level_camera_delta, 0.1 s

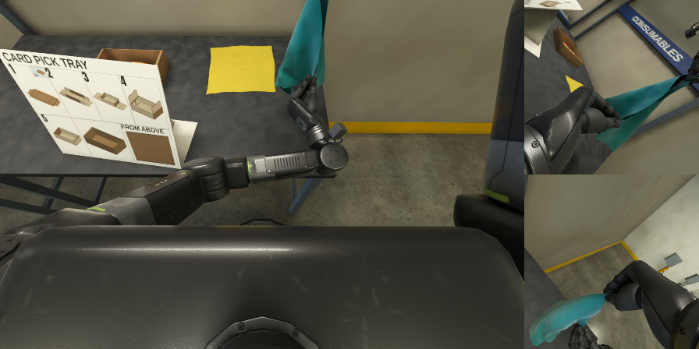R 124 162 488, 23 97 -2, 92 -21 33, 0, tips 14 43 124, 23 51 126, 3 48 126, -13 47 122, -28 49 109. L 128 372 427, 31 -17 93, 95 0 -32, 0, tips 16 -39 126, 23 -53 126, 4 -51 127, -13 -47 122, -28 -49 109. Base. Head 0 66. Camera 574, 0 92 39, 100 0 0

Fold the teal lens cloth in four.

R500500500t503517493i497486494m501493496r500501500l500501500 L492498498500504500500t501478493i497514495m500507497r500500500l500500500 B500500500
